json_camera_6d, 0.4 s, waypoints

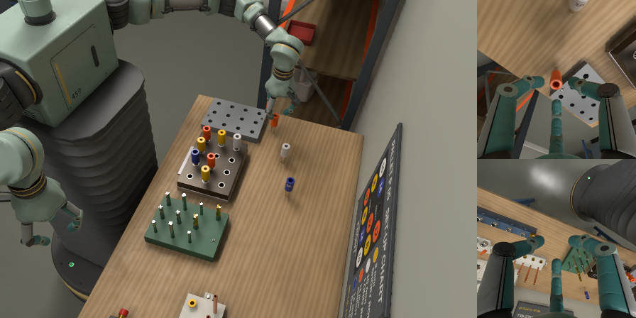R -377 141 836, -5 62 78, 41 -70 58, 45, tips 0 -31 146, 26 15 146, -26 15 146. L 124 -159 1326, -5 62 78, -56 63 -54, 44, tips 0 30 146, 26 -15 147, -26 -15 147. Base. Camera 1041, 5 -62 -78
{"right": {"position": [-0.377, 0.141, 0.836], "rotation": [-0.910, -0.351, 0.219, 0.410, -0.701, 0.583], "gripper": 0.045, "thumb": [0.000, -0.031, 0.146], "index": [0.026, 0.015, 0.146], "middle": [-0.026, 0.015, 0.146]}, "left": {"position": [0.124, -0.159, 1.326], "rotation": [0.827, 0.466, -0.315, -0.560, 0.629, -0.539], "gripper": 0.044, "thumb": [0.000, 0.030, 0.146], "index": [0.026, -0.015, 0.147], "middle": [-0.026, -0.015, 0.147]}, "base": [0.000, 0.000, 0.000]}

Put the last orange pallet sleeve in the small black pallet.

{"right": {"position": [-0.377, 0.142, 0.836], "rotation": [-0.910, -0.351, 0.218, 0.410, -0.700, 0.584], "gripper": 0.045, "thumb": [0.000, -0.031, 0.145], "index": [0.026, 0.015, 0.147], "middle": [-0.026, 0.015, 0.147]}, "left": {"position": [0.124, -0.157, 1.329], "rotation": [0.829, 0.463, -0.312, -0.556, 0.635, -0.536], "gripper": 0.044, "thumb": [0.000, 0.030, 0.146], "index": [0.027, -0.015, 0.147], "middle": [-0.026, -0.015, 0.147]}, "base": [0.000, 0.000, 0.000]}
